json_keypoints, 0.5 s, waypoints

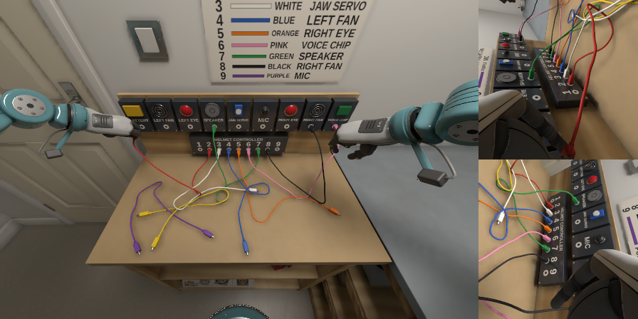R 491 -272 196, 34 -24 -91, 57 82 0, 11, tips 16 28 124, 15 66 125, 6 43 74. L 609 338 164, 64 8 -76, -13 99 0, 0, tips 15 -37 124, 17 -57 126, 5 -36 72. Base. Head 0 46. Camera 177 0 495, 70 0 -72, 0 -100 0
{"right": {"points": [449.3, -242.3, 304.9, 481.8, -284.4, 196.2, 499.6, -259.0, 196.1], "thumb": [15.5, 28.5, 124.4], "index": [14.9, 65.7, 125.2], "middle": [6.3, 43.4, 74.0]}, "left": {"points": [531.8, 328.0, 255.8, 607.8, 347.9, 164.5, 610.3, 328.1, 164.4], "thumb": [15.1, -37.1, 123.9], "index": [16.7, -57.3, 125.6], "middle": [5.5, -36.1, 71.9]}, "base": [0.0, 0.0, 0.000], "head": [0.000, 0.801]}

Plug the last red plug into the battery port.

{"right": {"points": [448.3, -241.8, 304.7, 481.5, -283.9, 196.3, 498.9, -258.6, 196.1], "thumb": [15.7, 28.3, 124.4], "index": [14.8, 65.5, 125.2], "middle": [6.1, 42.9, 73.2]}, "left": {"points": [557.9, 327.9, 255.8, 633.8, 347.9, 164.5, 636.3, 328.1, 164.4], "thumb": [18.9, -63.8, 111.7], "index": [21.4, -29.6, 112.0], "middle": [5.6, -36.7, 70.9]}, "base": [-0.5, -0.7, 0.000], "head": [0.002, 0.801]}
